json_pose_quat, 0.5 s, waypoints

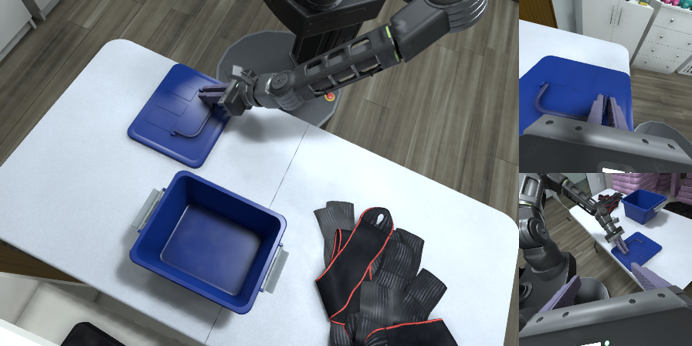R 395 28 316, -21 67 -71, 96 27 -2, 110. L 436 298 26, 53 -59 -61, -75 -67 0, 13. Camera 579 798 797, -23 -29 -93, -92 39 10
{"right": {"position": [0.395, 0.028, 0.316], "rotation": [0.311, -0.561, -0.735, -0.222], "gripper": 0.110}, "left": {"position": [0.436, 0.298, 0.026], "rotation": [0.178, 0.819, -0.368, 0.403], "gripper": 0.013}}

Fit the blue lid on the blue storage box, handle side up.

{"right": {"position": [0.396, 0.029, 0.316]}, "left": {"position": [0.438, 0.297, 0.046], "rotation": [0.169, 0.831, -0.343, 0.404], "gripper": 0.000}}
